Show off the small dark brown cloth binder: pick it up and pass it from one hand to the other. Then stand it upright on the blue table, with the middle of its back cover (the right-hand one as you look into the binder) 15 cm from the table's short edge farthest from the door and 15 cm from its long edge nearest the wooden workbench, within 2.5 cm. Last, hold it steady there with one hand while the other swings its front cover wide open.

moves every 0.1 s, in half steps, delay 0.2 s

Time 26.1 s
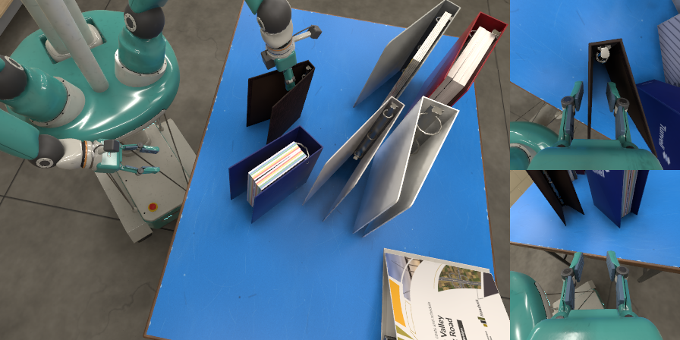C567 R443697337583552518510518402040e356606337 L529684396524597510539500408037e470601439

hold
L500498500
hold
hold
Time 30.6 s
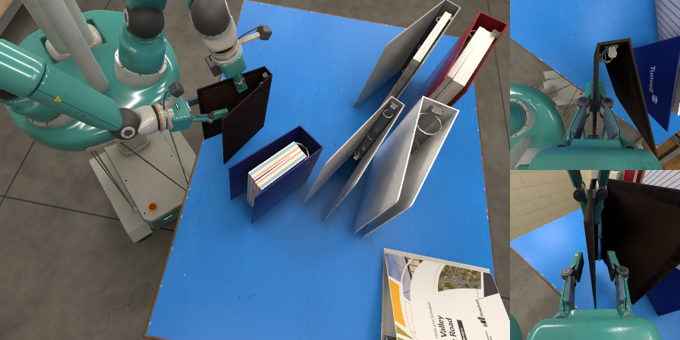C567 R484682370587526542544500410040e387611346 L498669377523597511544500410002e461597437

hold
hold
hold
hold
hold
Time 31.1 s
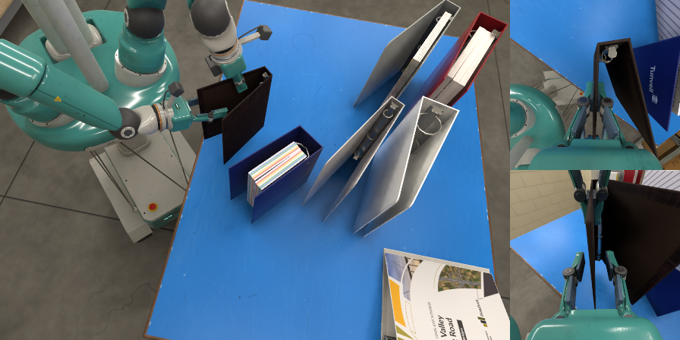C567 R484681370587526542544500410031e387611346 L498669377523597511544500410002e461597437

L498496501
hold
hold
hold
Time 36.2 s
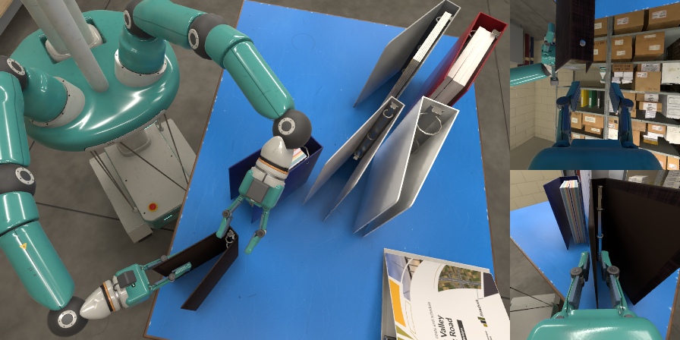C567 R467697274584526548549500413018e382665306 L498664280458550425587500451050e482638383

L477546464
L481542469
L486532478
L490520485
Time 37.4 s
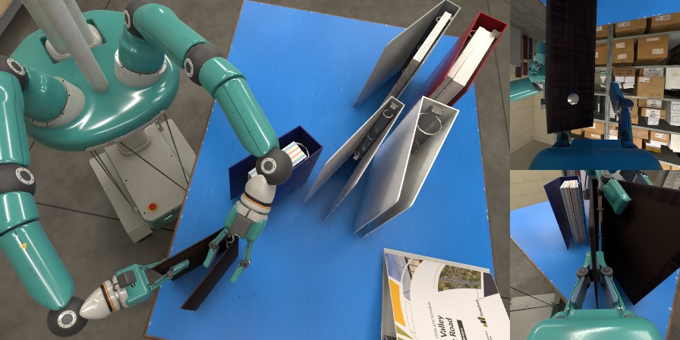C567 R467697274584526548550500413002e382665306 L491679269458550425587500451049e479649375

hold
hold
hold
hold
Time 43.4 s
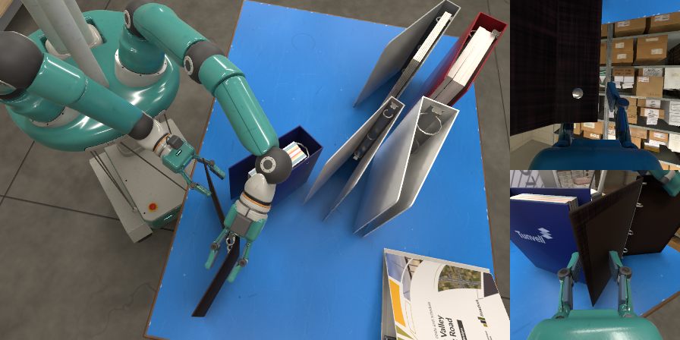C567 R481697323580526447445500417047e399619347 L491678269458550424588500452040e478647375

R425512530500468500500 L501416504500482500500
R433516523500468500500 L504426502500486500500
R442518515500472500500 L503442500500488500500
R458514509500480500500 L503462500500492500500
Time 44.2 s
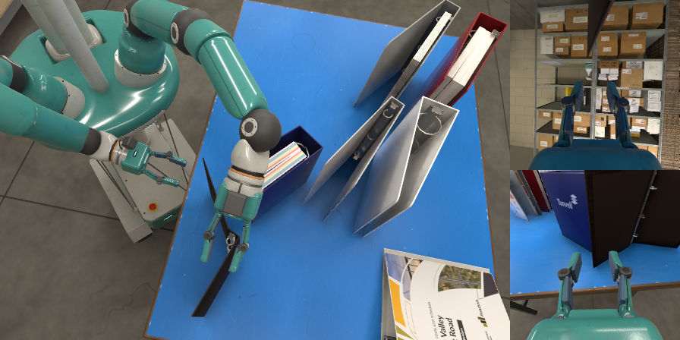C567 R458702331594526478477500403047e383619331 L491653270473550418595500468040e474632381

R498498501 L498496501
hold
hold
hold
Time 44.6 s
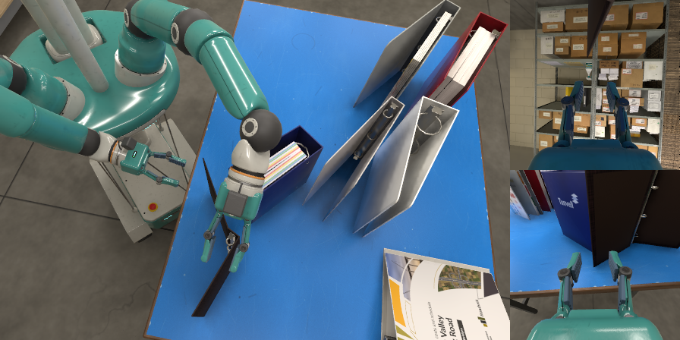C567 R458702332594526478477500403047e382619331 L491653270472550418595500468040e474633381

hold
hold
hold
hold
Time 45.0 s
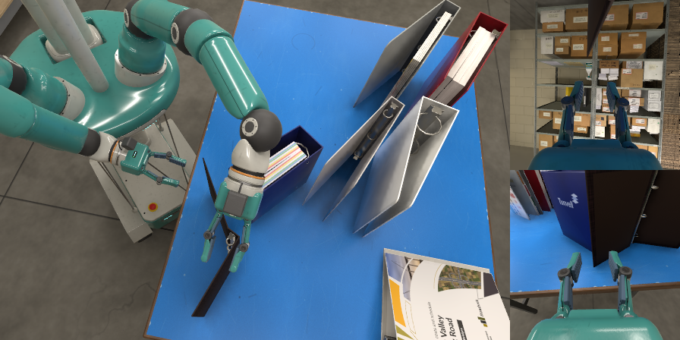C567 R458702332594526478477500403047e382619331 L491653270472550418595500468040e474633381

hold
hold
hold
hold
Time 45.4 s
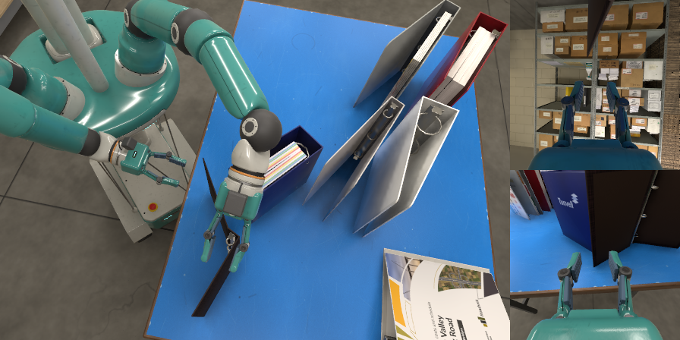C567 R458702332594526478477500403047e382619331 L492653270472550418595500468040e474633381

done
